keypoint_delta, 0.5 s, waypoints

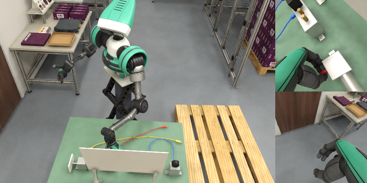R -589 1243 1521, -20 95 -25, -51 12 85, 27, tips 15 26 125, 24 68 126, 6 68 125, -10 40 66, -21 39 60. L -131 1326 865, -42 91 -2, -90 -42 5, 7, tips 17 -36 124, 23 -59 125, 6 -57 124, -10 -43 56, -22 -42 51. Base. Camera 1380, 2 66 75, 100 -3 0

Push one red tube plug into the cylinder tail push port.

R500500501498501504502500496t500500500m500500500r500500499l500500500 L500500501495497500505502500t500503500i500497500m500498500r501501500l501500501 B500500500
